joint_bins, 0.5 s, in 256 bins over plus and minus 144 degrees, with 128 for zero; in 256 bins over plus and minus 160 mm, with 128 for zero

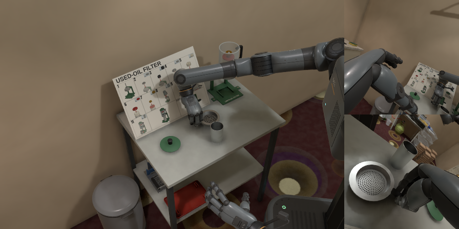R joints 61 27 -44 33 92 -95 -112, 620 -216 764, 1 0 -100, -54 84 -1, 9, tips 16 33 123, 25 59 124, 6 59 124, -13 40 64. L joints -31 59 7 112 -18 37 132, 455 295 991, 23 -92 -31, -92 -10 -38, 96, tips 17 13 122, 29 -106 123, 6 -107 125, -18 -107 121. Torso joints 614. Base. Camera 478 924 1978, 15 -69 -71, -99 -16 -6

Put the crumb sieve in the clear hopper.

126 132 129 136 129 126 133 0 128 128 128 128 128 128 128 128 128 128 128 126 128 128 128 128 128 128 128 255 128 128 128 128 128 128 128 128 128 128 128 128 128 128 128 128
